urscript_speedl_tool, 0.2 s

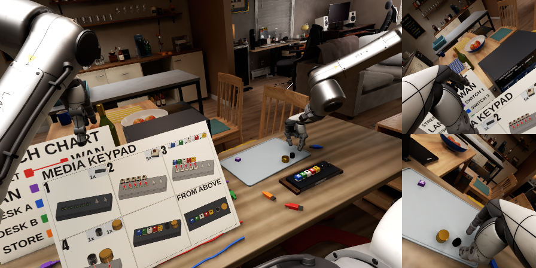R 292 457 766, 1 100 -1, -38 1 92, 15, tips 15 29 135, 16 73 136, 7 46 76, -11 44 71. L -277 183 475, 0 100 0, 35 0 -94, 104, tips 9 10 133, 25 -112 135, 7 -113 135, -11 -113 131. Base. Camera 516, -5 43 90, 99 13 0

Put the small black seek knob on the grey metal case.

speedl(in_tool([-0.009, 0.017, 0.020, 0.00, 0.00, 0.00]), a=5) # right
rq_move(218) # right
set_thumb([0.000, 0.000, 0.000]) # right
set_index([0.000, 0.000, 0.000]) # right
set_middle([0.000, 0.000, 0.005]) # right
set_ring([0.000, 0.000, 0.000]) # right
speedl(in_tool([0.000, 0.000, 0.000, 0.00, 0.00, 0.00]), a=5) # left
rq_move(0) # left
set_thumb([0.000, 0.000, 0.000]) # left
set_index([0.000, 0.000, 0.000]) # left
set_middle([0.000, 0.000, 0.000]) # left
set_ring([0.000, 0.000, 0.000]) # left
set_base([0.000, 0.000, 0.00])
